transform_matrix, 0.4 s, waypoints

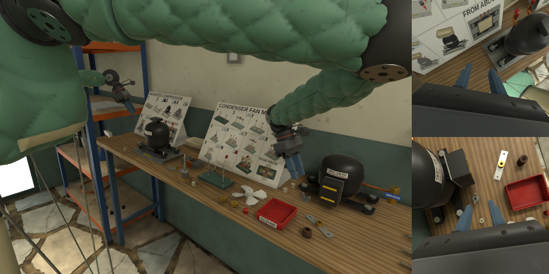R 543 -645 95, -18 -43 -89, -94 33 3, 37. L 678 259 195, 25 -40 -88, -85 -53 0, 39. Base. Camera -228 -720 459, 83 47 -31, 49 -87 0
right matrix: -0.276 -0.945 -0.178 0.543 -0.842 0.327 -0.429 -0.645 0.464 0.032 -0.885 0.095; gripper: 0.037
left matrix: 0.468 -0.847 0.252 0.678 -0.747 -0.531 -0.399 0.259 0.472 -0.002 -0.881 0.195; gripper: 0.039
base: 0.000 0.000 0.000

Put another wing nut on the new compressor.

right matrix: -0.362 -0.907 -0.214 0.551 -0.787 0.420 -0.452 -0.668 0.500 0.005 -0.866 0.091
left matrix: 0.547 -0.782 0.299 0.677 -0.685 -0.624 -0.377 0.271 0.481 0.002 -0.877 0.205
